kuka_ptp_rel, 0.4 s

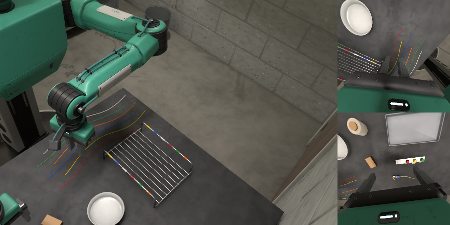R joints 99 67 -86 103 -84 101 -144, 547 -414 132, 0 0 -100, 0 -100 0, 110. L joints 101 1 -88 90 101 -92 12, 489 -133 128, 0 1 -100, -98 -21 0, 24. Torso joints 481. Camera 919 -442 908, -29 59 -76, 81 57 13

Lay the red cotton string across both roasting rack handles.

R: PTP_REL {A1 0.61, A2 1.36, A3 0.23, A4 -2.06, A5 -0.25, A6 1.11, A7 -3.39}
L: PTP_REL {A1 -4.06, A2 -8.22, A3 -2.64, A4 -8.53, A5 -3.88, A6 2.66, A7 -17.15}
L: GRIP(19.7)
